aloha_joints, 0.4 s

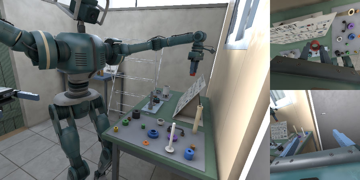R joints -2 125 -67 129 68 71 4, 321 -361 264, 82 57 -4, 57 -82 0, 110. L joints 117 59 -108 63 101 -99 -4, 508 490 317, 1 -1 -100, -11 -99 1, 31. Torso joints 405. Base. Camera 821 -411 458, -63 71 -31, 73 68 7
[2.034, 1.031, -1.893, 1.094, 1.756, -1.734, -0.065, 0.28, -0.030, 2.185, -1.169, 2.256, 1.193, 1.244, 0.073, 1.00, 0.405, 0.000, 0.000, 0.000]

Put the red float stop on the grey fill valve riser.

[2.035, 1.029, -1.894, 1.095, 1.755, -1.735, -0.063, 0.00, -0.030, 2.185, -1.170, 2.255, 1.192, 1.245, 0.073, 1.00, 0.405, 0.000, 0.000, 0.128]
